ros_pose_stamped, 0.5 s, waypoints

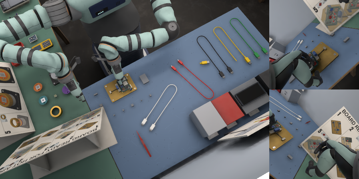R 467 -307 92, 0 0 -100, 100 -5 0, 15, tips 14 20 91, 14 59 92, 5 37 62. L 453 -127 21, -10 -10 -99, -99 -1 10, 14, tips 15 -21 90, 14 -58 92, 5 -37 62. Base. Camera 846 -132 1000, -29 5 -95, 46 88 -10
right_pose: {position: {x: 0.4667, y: -0.3069, z: 0.0923}, orientation: {x: 0.724, y: 0.690, z: -0.001, w: 0.002}}
right_gripper: {position: 0.0149}
right_thumb: {thumb_x: 0.0140, thumb_y: 0.0204, thumb_z: 0.0909}
right_index: {index_x: 0.0142, index_y: 0.0590, index_z: 0.0918}
right_middle: {middle_x: 0.0053, middle_y: 0.0369, middle_z: 0.0623}
left_pose: {position: {x: 0.4526, y: -0.1272, z: 0.0210}, orientation: {x: 0.710, y: -0.700, z: -0.001, w: 0.070}}
left_gripper: {position: 0.0137}
left_thumb: {thumb_x: 0.0145, thumb_y: -0.0210, thumb_z: 0.0903}
left_index: {index_x: 0.0142, index_y: -0.0578, index_z: 0.0919}
left_middle: {middle_x: 0.0052, middle_y: -0.0367, middle_z: 0.0620}
base: {forward: 0.0000, left: 0.0000, turn_left: 0.000}

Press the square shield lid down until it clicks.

right_pose: {position: {x: 0.4668, y: -0.3069, z: 0.0922}, orientation: {x: 0.724, y: 0.689, z: 0.001, w: -0.001}}
right_gripper: {position: 0.0152}
right_thumb: {thumb_x: 0.0140, thumb_y: 0.0203, thumb_z: 0.0909}
right_index: {index_x: 0.0142, index_y: 0.0591, index_z: 0.0917}
right_middle: {middle_x: 0.0053, middle_y: 0.0369, middle_z: 0.0624}
left_pose: {position: {x: 0.4542, y: -0.1301, z: 0.0245}, orientation: {x: 0.710, y: -0.700, z: -0.002, w: 0.070}}
left_gripper: {position: 0.0145}
left_thumb: {thumb_x: 0.0146, thumb_y: -0.0202, thumb_z: 0.0902}
left_index: {index_x: 0.0142, index_y: -0.0570, index_z: 0.0912}
left_middle: {middle_x: 0.0052, middle_y: -0.0361, middle_z: 0.0625}
base: {forward: 0.0001, left: -0.0002, turn_left: -0.001}
